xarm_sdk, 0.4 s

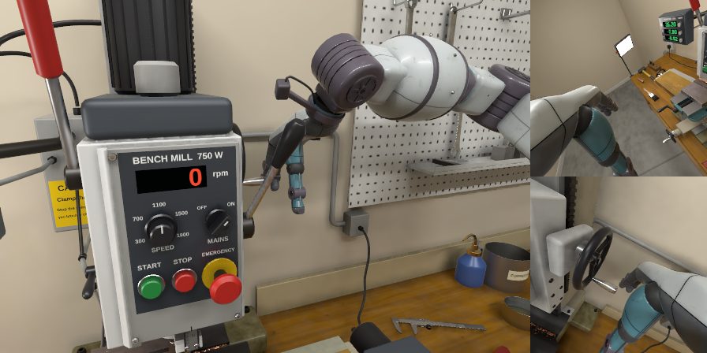R 481 -677 402, 13 0 -99, 0 -100 0, 119, tips 21 -14 152, 30 130 154, 6 130 155. L 596 -70 560, 0 0 -100, -100 0 0, 119, tips 21 13 152, 30 -130 154, 6 -130 154. Camera 720 -130 599, -34 -90 -27, -94 35 0
right.set_servo_cartesian([481.2, -676.7, 401.7, -179.8, -7.5, -0.2])
right.set_gripper_position(850)
right.move_thumb(21.3, -13.6, 151.9)
right.move_index(29.9, 129.6, 153.6)
right.move_middle(5.8, 130.3, 154.5)
left.set_servo_cartesian([596.2, -69.8, 560.1, -180.0, -0.1, -90.0])
left.set_gripper_position(850)
left.move_thumb(21.3, 13.5, 151.9)
left.move_index(29.9, -129.5, 153.6)
left.move_middle(5.8, -130.1, 154.5)

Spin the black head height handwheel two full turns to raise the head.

right.set_servo_cartesian([518.2, -688.9, 349.7, -179.8, -7.6, -0.2])
right.move_thumb(21.2, -13.5, 151.9)
right.move_index(30.0, 129.5, 153.6)
left.set_servo_cartesian([597.0, -70.7, 559.6, -180.0, 0.0, -90.0])
